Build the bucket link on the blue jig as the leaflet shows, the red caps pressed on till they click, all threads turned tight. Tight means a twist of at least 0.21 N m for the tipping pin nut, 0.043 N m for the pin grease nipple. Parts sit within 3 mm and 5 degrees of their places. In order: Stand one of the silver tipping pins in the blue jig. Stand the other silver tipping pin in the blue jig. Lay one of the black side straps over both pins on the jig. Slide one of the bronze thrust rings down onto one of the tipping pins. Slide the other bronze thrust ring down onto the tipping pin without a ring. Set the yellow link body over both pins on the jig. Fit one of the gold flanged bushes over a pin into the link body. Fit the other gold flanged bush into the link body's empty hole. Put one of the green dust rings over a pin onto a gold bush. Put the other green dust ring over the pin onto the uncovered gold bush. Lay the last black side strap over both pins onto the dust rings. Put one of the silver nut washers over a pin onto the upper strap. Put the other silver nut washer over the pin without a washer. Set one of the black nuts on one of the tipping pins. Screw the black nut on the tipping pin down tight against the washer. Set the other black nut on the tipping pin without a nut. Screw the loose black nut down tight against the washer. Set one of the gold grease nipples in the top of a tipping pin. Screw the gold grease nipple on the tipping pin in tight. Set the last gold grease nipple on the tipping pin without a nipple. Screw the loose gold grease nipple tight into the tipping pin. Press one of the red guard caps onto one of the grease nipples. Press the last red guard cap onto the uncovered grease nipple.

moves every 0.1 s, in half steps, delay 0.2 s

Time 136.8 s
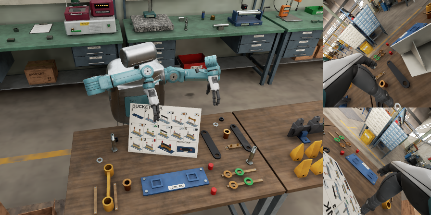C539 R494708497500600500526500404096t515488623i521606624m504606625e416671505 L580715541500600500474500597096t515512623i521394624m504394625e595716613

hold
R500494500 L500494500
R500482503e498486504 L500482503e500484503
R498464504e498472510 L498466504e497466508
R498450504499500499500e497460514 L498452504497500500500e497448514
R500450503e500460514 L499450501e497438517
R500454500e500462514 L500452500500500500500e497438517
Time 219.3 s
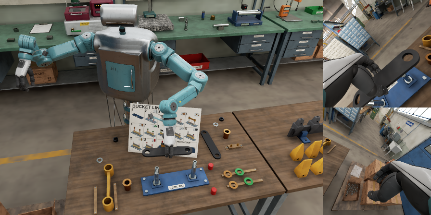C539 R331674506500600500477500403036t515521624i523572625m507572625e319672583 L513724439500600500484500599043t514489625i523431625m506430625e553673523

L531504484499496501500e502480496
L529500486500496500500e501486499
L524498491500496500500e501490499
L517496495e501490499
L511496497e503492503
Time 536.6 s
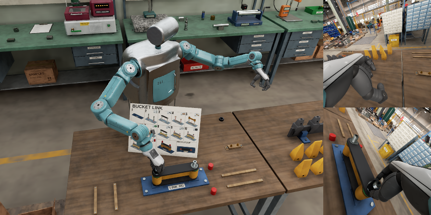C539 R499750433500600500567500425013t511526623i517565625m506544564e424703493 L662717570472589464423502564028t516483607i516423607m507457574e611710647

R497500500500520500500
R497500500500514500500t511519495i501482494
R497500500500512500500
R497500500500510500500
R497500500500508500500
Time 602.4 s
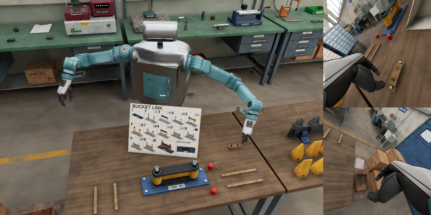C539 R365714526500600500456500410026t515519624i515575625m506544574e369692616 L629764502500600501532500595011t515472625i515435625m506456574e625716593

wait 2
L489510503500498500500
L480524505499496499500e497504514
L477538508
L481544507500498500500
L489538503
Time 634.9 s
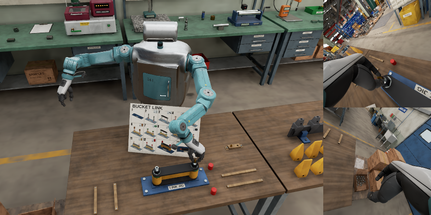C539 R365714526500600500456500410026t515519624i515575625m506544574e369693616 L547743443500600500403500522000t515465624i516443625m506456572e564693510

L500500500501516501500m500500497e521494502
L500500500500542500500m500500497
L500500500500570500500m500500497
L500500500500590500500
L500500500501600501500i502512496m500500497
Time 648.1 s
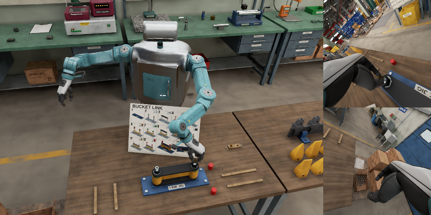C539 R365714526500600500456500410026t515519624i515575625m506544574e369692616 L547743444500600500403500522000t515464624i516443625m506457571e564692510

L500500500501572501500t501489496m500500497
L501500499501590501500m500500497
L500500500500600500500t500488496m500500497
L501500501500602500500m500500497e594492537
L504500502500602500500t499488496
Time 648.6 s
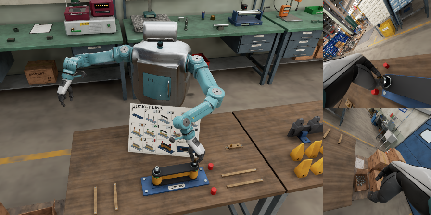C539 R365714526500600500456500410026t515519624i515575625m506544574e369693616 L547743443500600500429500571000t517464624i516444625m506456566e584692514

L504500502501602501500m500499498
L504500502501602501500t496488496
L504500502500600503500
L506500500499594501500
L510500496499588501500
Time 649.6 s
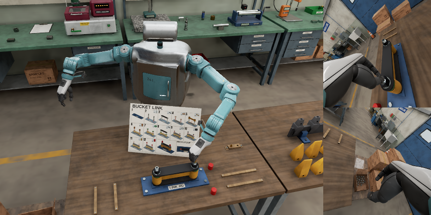C539 R365715527500600500456500410026t515519624i515575625m506544574e369693616 L546743444500600500581500558000t519458622i517447624m506455563e595693520

L504500499500546500500t498500500i500503499m500500501
Lt498504501i500498500m500502504
Lt497513502i499489501m500502508
L504502499t497514502i499489501m500501506
L501502499503498500500t496513501i498490501m500500504
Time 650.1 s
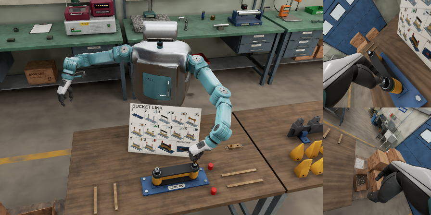C539 R365714526500600500456500410026t515519624i515575625m506544574e369693616 L547742444500600499598500520000t518459623i517446624m506457565e585693515

Li499495501m500500502
L500500500500498500500t499501500i499498500m500500502
Lm500500502
Li500501500m500500502
Lm500500502
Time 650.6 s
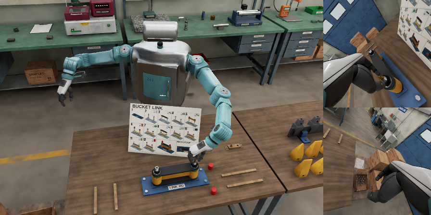C539 R365715526500600500456500410026t515519624i515575625m506544574e369693616 L547743443500600500598500521012t514473624i515434625m507457572e585693515

Lm500499502
L499500501500494500500t500498500i500502500
L499500501500478500500t500499500i500501500e534496512
L500500500500460500500
L501498499501446501500
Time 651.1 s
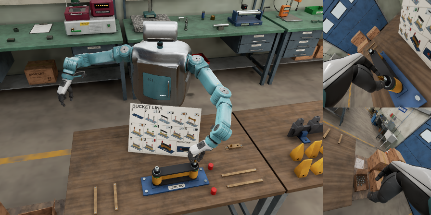C539 R365715526500600500456500410026t515519624i515575625m506544574e369693616 L547743444500600500596500528009t515471624i515436625m507456574e588693516

L500500500501442501500
L500500500499448501500
L500500500499458501500t500499500i500502500
L500500500500468500500t501495499i501506499m500500499
L500500500500480500500t500497500i500504500m499500500
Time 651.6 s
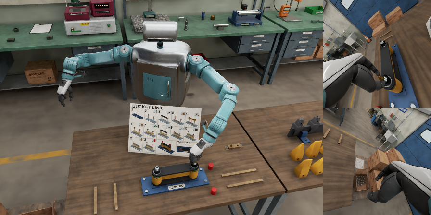C539 R365714526500600500456500410026t515519624i515575625m506544574e369693616 L547743444500600500574500567009t515471624i515436626m507456574e599692522

Lt500496500i500505500
hold
L500500500t500497500i501505500
Lt500496500i500501500
L500500500500502500500t500499500i500503499
Lt501494498i501508497m501500498
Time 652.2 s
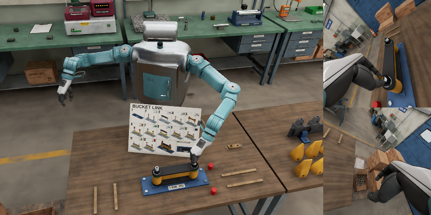C539 R365714526500600500456500410026t515519624i515575625m506544574e369693616 L547743444500600500568500573002t515466624i516442626m506456574e600691522

Lt501490496i502513495m501500497
L500500500500506500500t501488496i502513495
L500500500500518500500t501488496i502513495m500500497
L499498501500530500500m500500497
L499500501500536500500m500500497
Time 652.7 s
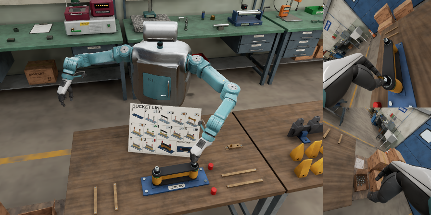C539 R365715526500600500456500410026t515519624i515575625m506544574e369693616 L547743443500600500572500569000t515465624i516443625m507456571e599692522

L500500500500538500500m500500497
L499500501501540501500
L499500501500540500500m500500497
L499500501500540500500
L500498503500534500500t498493498i501508498
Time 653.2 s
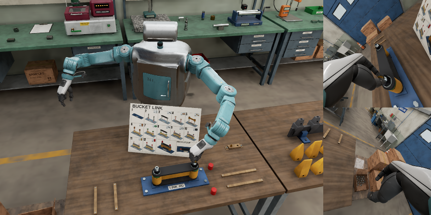C539 R365715526500600500456500410026t515519624i515575625m506544574e369693616 L547743443499600500591501541000t518465624i516443625m507456567e592693518

L500498503500520500500t499499500i500501500m500500501
Lt499501500i500499500m500500502
L499500501t500502500i500499499
Li500499499
Lt500502500i500498500
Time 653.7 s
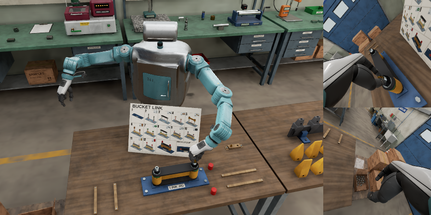C539 R365714526500600500456500410026t515519624i515575625m506544574e369693616 L547743444499600500597501525003t517466624i516441626m507456568e587693515

Lt500504500i500496500
hold
Lt499502500i500496500m500500502
Lt498501500i499497500m500501504
hold
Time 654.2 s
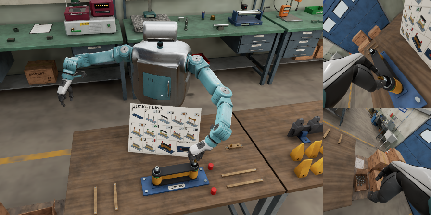C539 R365714526500600500456500410026t515519624i515575625m506544574e369693616 L547743444499600500597501526009t517471624i516437625m507456568e587693515

Lm499501503
L501500499501498499500m499500502
Lm500500502
L500500500500498500500
hold
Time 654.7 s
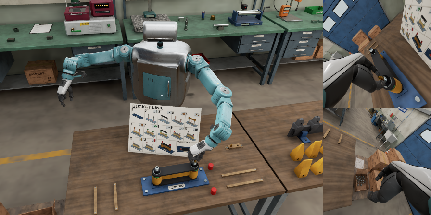C539 R365714526500600500456500410026t515519624i515575625m506544574e369693616 L547743444500600501596500526010t516471624i515435625m506457573e587693515

hold
L500500500500498500500
hold
hold
L500500500500484500500i500501500e522494509
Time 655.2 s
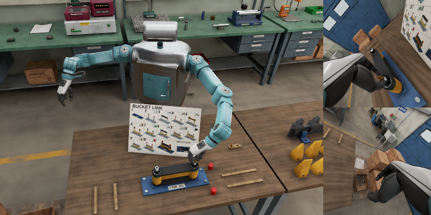C539 R365715526500600500456500410026t515519624i515575625m506544574e369693616 L547743444500600500596500528010t516471624i515435625m507457574e588693516

L500500500500466500500t500497499i501503499
L501500501500460500500t499500500i500501500
L501500501500460500500t500496499i501503499
L499500499500468500500t500500501i500499501
L499500499500478500500t500499500i500501500
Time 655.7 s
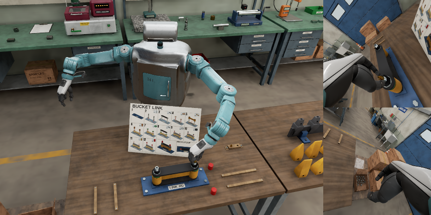C539 R365714526500600500456500410026t515519624i515575625m506544574e369693616 L547743444500600500586500552008t515470624i516437625m507457574e596692519

L501500499500488500500t500495499i500505499m500499498
Lt500497500i500503500m499499501
L500500500t500497501i500503501
L497500500500502500500t500498501i500501501m500500502
Lt499496500i500504500
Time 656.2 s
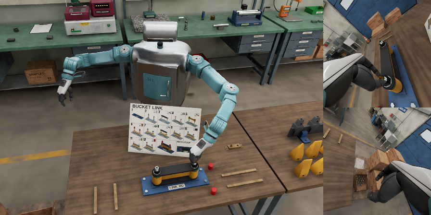C539 R365714526500600500456500410026t515519624i515575625m506544574e369693616 L547743443500600501580500561003t515466624i516440625m506456574e597692521

L500500500500502500500t500500499i501506500
hold
L500500500500504500500t501495499i501504499m500500499
L500500500500516500500t501488497i501507496m500500497
L500500500500528500500t502484496i502512495
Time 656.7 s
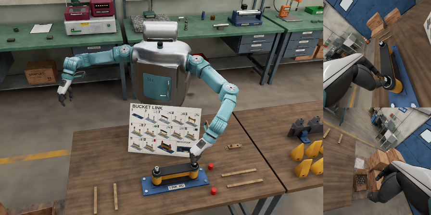C539 R365715526500600500456500410026t515519624i515575625m506544574e369693616 L547743443500600500581500559002t515466624i516443626m506456574e597692520

L500500500500534500500t501485495i502512495m500500497
L499500501500538500500m500500497
L499500501500540500500t500487496i502513495m500500497
L497500500500540500500m500500497
L499500499500540500500
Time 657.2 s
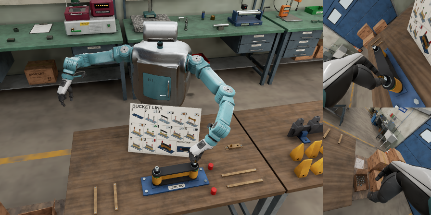C539 R365714526500600500456500410026t515519624i515575625m506544574e369693616 L547743444500600500595500532000t517463624i516442625m507456570e589693516

L499500501500536500500t498491497i502510497m500500498
L499500501500524500500t499497499i501503499m500500501
Lt499500500i500499500
Lt499501500i500499500
L500502500500500497500t499501500i500498500
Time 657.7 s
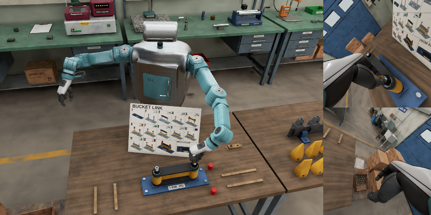C539 R365715526500600500456500410026t515519624i515575625m506544574e369693616 L547743443499600500600501508002t519465625i516441626m507456569e577691512

L500502500t499502500i499498500
Lt499505499i499495499m500500501
Lt498505499m500500502
Li500496500m500501503
Lt498502500m500501503
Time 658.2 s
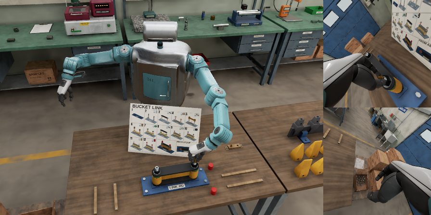C539 R365714526500600500456500410026t515519624i515575625m506544574e369693616 L547743444500600500600500507008t517470624i515437625m507456570e577691512

Lt499500500m500500502
Lm500500502
L500500500500498500500
hold
L500500500500498500500
hold
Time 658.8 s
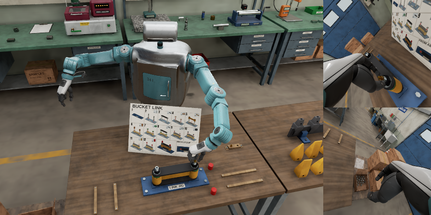C539 R365715526500600500456500410026t515519624i515575625m506544574e369693616 L547743444500600500600500508011t516471624i515435625m507457574e577691512

L500500500500498500500
hold
hold
hold
L501500499500474500500t500499500i500502500
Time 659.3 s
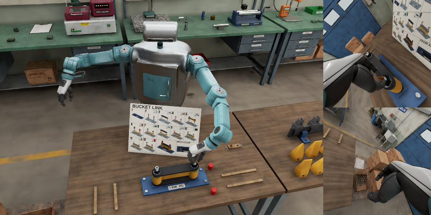C539 R365714526500600500456500410026t515519624i515575625m506544574e369693616 L547743444500600500600500510010t516471624i515435625m507457574e578691512

L501500499500448500500i500501500e586506534
L504500502500428500500t500496499i501505499
L500500503499414501500t499500500i499500500
L497500503500410503500i499499500
L497498500500414503500
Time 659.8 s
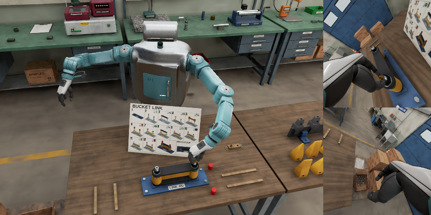C539 R365714526500600500456500410026t515519624i515575625m506544574e369692616 L548743443502600501588498547007t516469624i516437625m507457574e596692520

L499498499500416503500i500499500
L499500501499414501500e507502504
L500500500499412501500
L499500499499420501500
L500496497499436501500i500501500
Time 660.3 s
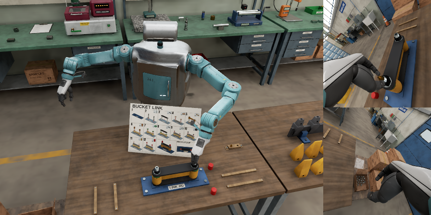C539 R365715526500600500456500410026t515519624i515575625m506544574e369693616 L547743444500600501529499596009t515470624i515436625m507457574e601691522

L500498497500456500500t501495499i501505499m499500499
L501500499499474499500t500498500i500503500m499500500
Lt500497500i500504500
Lt500503501
Li501504500
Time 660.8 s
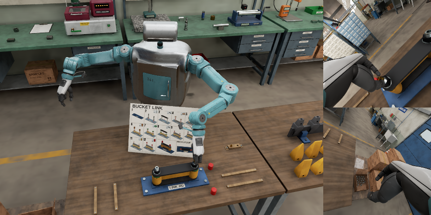C539 R365714526500600500456500410026t515519624i515575625m506544574e369693616 L547743443500600499486500599005t515468624i516439625m506457574e597691520

L500500500501502501500i501504500
Li501504500
L501500499500502500500i500504500
Lt500495499i500503499
L500500500500506500500t501490498i501508497m500500498
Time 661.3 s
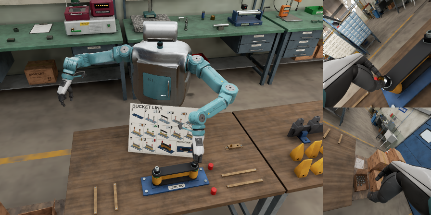C539 R365714526500600500456500410026t515519624i515575625m506544574e369693616 L547743443499600500487500599006t515471625i517443626m506457574e597691520

L500500500500518500500t501484495i502512494m501500497
L501500501500528500500t501486495i502513494
L500500503500534500500t501485496i502514495m500500497
L500498500500538500500t500487496m500500497
L500498500500540500500m500500497
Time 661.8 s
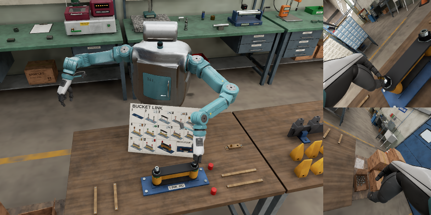C539 R365715526500600500456500410026t515519624i515575625m506544574e369693616 L547743443500600500502500600000t516466623i516445625m507457571e599691522

L500500500500540500500i503515494m500500497
L500500500500540500500e508494506
L500500500500540500500m500500497
L499500501500540500500
L499500501500540500500t495487496m500500497
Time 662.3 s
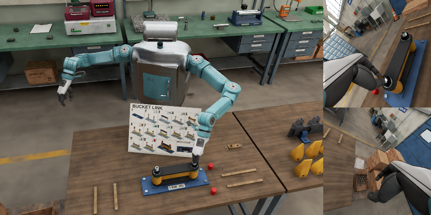C539 R365714526500600500456500410026t515519624i515575625m506544574e369692616 L547743443500600500537500593001t519466624i517445625m506456567e601691523

L501500501500540500500
L504500499500538500500t497486496i502515494m500499498
L504500499500538500500
L504500499500534500500t497491497i500509496
L504500499500522500500t499498499i500502499m500501501
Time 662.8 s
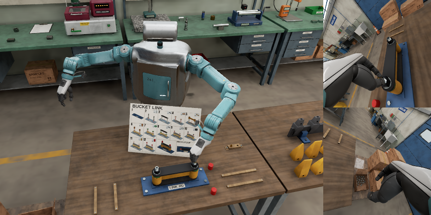C539 R365715527500600500456500410026t515519624i515575625m506544574e369692616 L546743444499600500567501574000t518465624i518446625m506456563e600692522

Lt499501500i500499500
L506500497t499502500i501499500
Lt498502500i500499500
Lt498503500i499498500
Lt498505500i499493500m500500502
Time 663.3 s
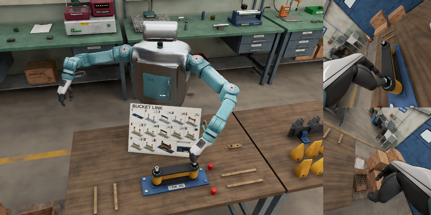C539 R365714526500600500456500410026t515519624i515575625m506544574e369692616 L547742444499600500576501565002t520467624i518443626m506456564e598693521

Lt497505500i498491499m500500506
Lt497502500i498493500
Li498497500m500500503
Lt499499500m500500502
Li500501500m500500502
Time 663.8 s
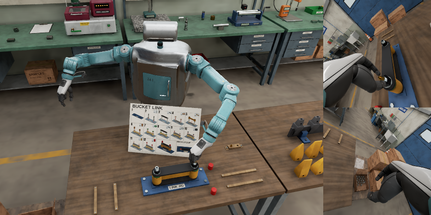C539 R365714526500600500456500410026t515519624i515575625m506544574e369692616 L547743443499600500576501565012t516472624i515434625m507457570e598693521

L500500500500498500500
Lm500500502
Lm500500502
Lm500500502
Lm500500502
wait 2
L500486500
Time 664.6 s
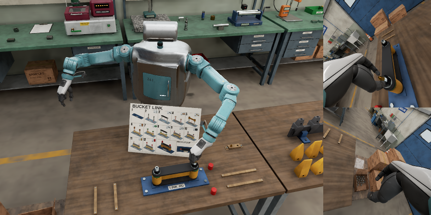C539 R365714526500600500456500410026t515519624i515575625m506544574e369692616 L547743443499600500575501566010t515472624i515435625m507457574e599692521

L500472500
L500454500
L500446500
L500452500
L499468501501498499500
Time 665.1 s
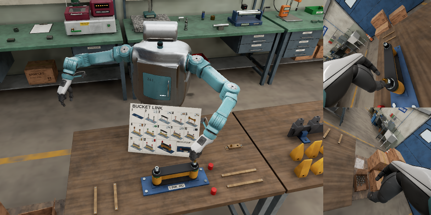C539 R365714526500600500456500410026t515519624i515575625m506544574e369692616 L547734443499600500575501566010t515472624i515435625m507457574e599690521

L500484500
hold
hold
hold
B501498496
B505492482
